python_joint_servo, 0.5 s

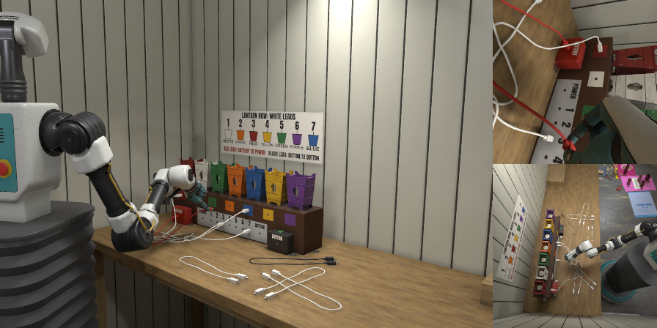R joints 15 14 105 6 -65 -48, 556 -354 123, 41 -56 -72, 80 60 -1, 0, tips 14 37 124, 17 58 126, 7 45 63, -10 43 56, -22 42 51. Torso joints 415. Base. Camera -1012 -852 530, 97 21 -14, 21 -98 0
arm.servo_j([0.253, 0.251, 1.839, 0.108, -1.132, -0.843])
arm.gripper.move(0.000)
arm.move_thumb(0.014, 0.037, 0.124)
arm.move_index(0.017, 0.058, 0.126)
arm.move_middle(0.007, 0.045, 0.063)
arm.move_ring(-0.010, 0.043, 0.056)
arm.move_little(-0.022, 0.042, 0.051)
torso.move(0.415)
base.move(0.000, 0.000, 0.000)

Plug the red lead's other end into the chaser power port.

arm.servo_j([0.439, 0.141, 1.498, 0.363, -1.034, -1.238])
arm.move_thumb(0.020, 0.062, 0.114)
arm.move_index(0.020, 0.032, 0.115)
arm.move_middle(0.007, 0.044, 0.063)
arm.move_little(-0.021, 0.041, 0.051)
